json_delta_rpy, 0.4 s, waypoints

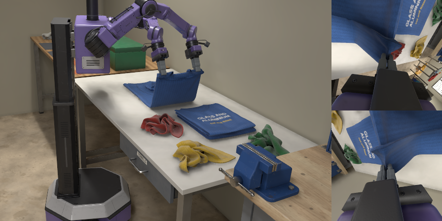R 593 -139 1015, 14 -45 -88, -26 84 -47, 8. L 394 -200 1016, 14 -45 -88, 26 -84 47, 8. Base. Camera 31 -2005 1546, 19 91 -37, 98 -19 5

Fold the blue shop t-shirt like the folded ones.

{"right": {"position": {"x": -19.7, "y": 63.8, "z": 22.8}, "rotation": {"roll": 3.8, "pitch": 1.1, "yaw": 0.0}, "grip": 0.04}, "left": {"position": {"x": -19.4, "y": 65.0, "z": 23.0}, "rotation": {"roll": 3.9, "pitch": 1.4, "yaw": 0.0}}, "base": {"forward": -0.2, "left": 0.0, "turn_left": 0.0}}
